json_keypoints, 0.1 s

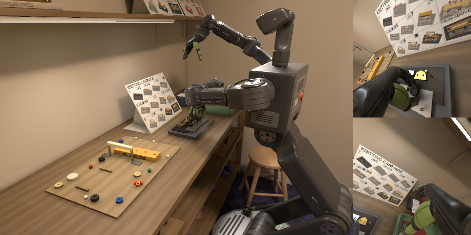R 562 -178 385, 0 0 -100, 100 0 0, 96, tips 15 -12 123, 21 106 124, 4 106 125, -13 107 122, -28 104 102. L 461 -89 54, -1 0 -100, -68 -73 0, 30, tips 15 -24 124, 24 -70 125, 6 -69 125, -10 -40 66, -21 -39 59. Base. Camera -219 1031 574, 56 -74 -37, -80 -59 -1
{"right": {"points": [562.7, -177.5, 504.7, 504.5, -177.6, 384.8, 620.5, -177.6, 384.6], "thumb": [15.0, -12.0, 123.1], "index": [21.1, 105.6, 124.2], "middle": [4.0, 106.3, 125.3], "ring": [-12.5, 106.7, 121.6], "little": [-28.1, 104.4, 102.2]}, "left": {"points": [461.9, -89.9, 174.0, 443.9, -107.7, 54.1, 478.1, -71.2, 53.9], "thumb": [15.1, -24.4, 124.2], "index": [23.9, -69.5, 125.1], "middle": [6.4, -69.4, 124.9], "ring": [-9.7, -39.8, 66.1], "little": [-21.1, -39.1, 59.5]}, "base": [0.0, 0.0, 0.000]}

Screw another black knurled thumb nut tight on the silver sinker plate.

{"right": {"points": [562.8, -178.6, 504.7, 504.6, -178.6, 384.8, 620.6, -178.6, 384.6], "thumb": [14.9, -12.0, 123.1]}, "left": {"points": [462.2, -90.2, 171.7, 445.9, -103.5, 51.7, 477.7, -76.6, 51.6], "thumb": [15.2, -29.4, 124.2], "index": [23.9, -65.6, 125.1], "middle": [6.4, -65.3, 124.9], "ring": [-9.7, -39.8, 65.7], "little": [-21.4, -39.5, 59.2]}}
